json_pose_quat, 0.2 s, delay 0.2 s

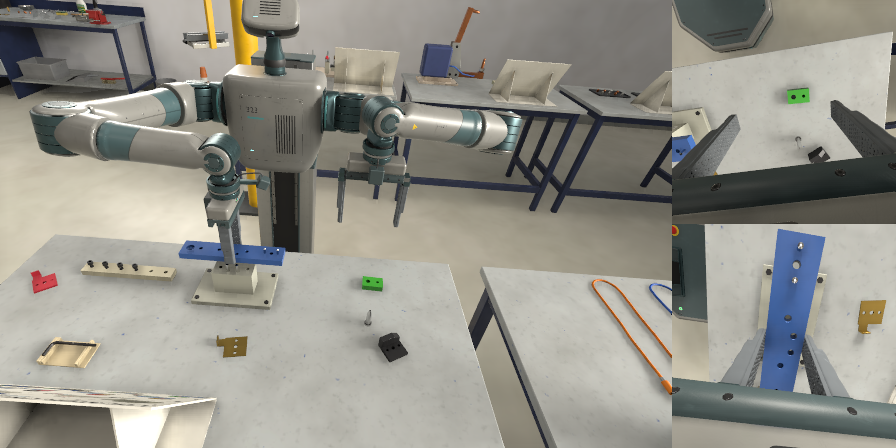R 518 -27 131, 0 0 -100, 100 1 0, 50. L 447 299 210, 0 0 -100, 0 100 0, 128. Base. Camera 1183 224 724, -81 0 -59, -5 100 6
{"right": {"position": [0.518, -0.027, 0.131], "rotation": [0.001, 0.705, 0.709, 0.000], "gripper": 0.050}, "left": {"position": [0.447, 0.299, 0.210], "rotation": [0.001, 0.000, -1.000, 0.001], "gripper": 0.128}, "base": [0.000, 0.000, 0.000]}

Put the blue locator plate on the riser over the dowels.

{"right": {"position": [0.525, -0.027, 0.114], "rotation": [0.000, 0.703, 0.712, -0.001], "gripper": 0.040}, "left": {"position": [0.446, 0.299, 0.210]}}
